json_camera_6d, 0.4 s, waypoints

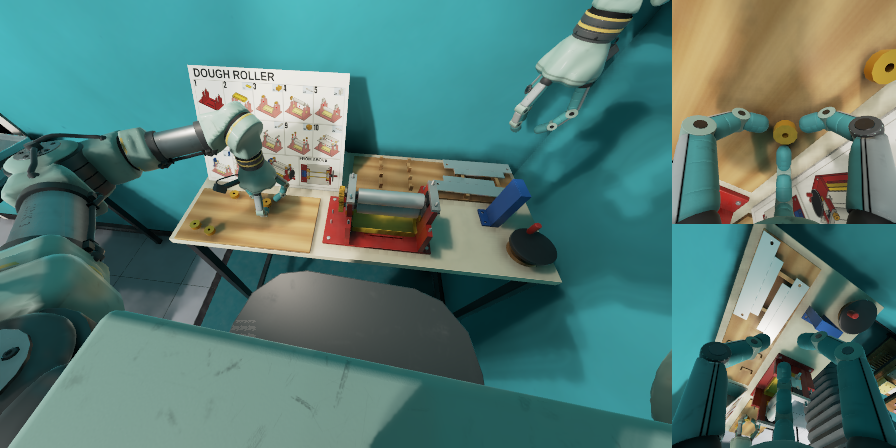R 417 -222 489, 0 56 83, -12 82 -56, 36, tips 0 -26 147, 23 13 146, -23 13 147. L -194 -57 640, 0 57 82, -89 -38 25, 38, tips 0 27 132, 23 -13 133, -23 -14 132. Base. Camera 510, 0 -56 -83
{"right": {"position": [0.417, -0.222, 0.489], "rotation": [0.993, 0.102, -0.068, -0.122, 0.820, -0.559], "gripper": 0.036, "thumb": [0.000, -0.026, 0.147], "index": [0.023, 0.013, 0.146], "middle": [-0.023, 0.013, 0.147]}, "left": {"position": [-0.194, -0.057, 0.640], "rotation": [-0.455, 0.733, -0.506, -0.891, -0.377, 0.255], "gripper": 0.038, "thumb": [0.000, 0.027, 0.132], "index": [0.023, -0.013, 0.133], "middle": [-0.023, -0.014, 0.132]}, "base": [0.000, 0.000, 0.000]}

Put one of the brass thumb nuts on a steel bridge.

{"right": {"position": [0.417, -0.222, 0.489], "rotation": [0.992, 0.103, -0.066, -0.122, 0.820, -0.559], "gripper": 0.037, "thumb": [0.000, -0.026, 0.146], "index": [0.023, 0.013, 0.147], "middle": [-0.023, 0.013, 0.147]}, "left": {"position": [-0.194, -0.056, 0.641], "rotation": [-0.455, 0.733, -0.505, -0.891, -0.376, 0.255], "gripper": 0.029, "thumb": [0.000, 0.023, 0.132], "index": [0.019, -0.011, 0.133], "middle": [-0.020, -0.012, 0.132]}, "base": [0.000, 0.000, 0.000]}
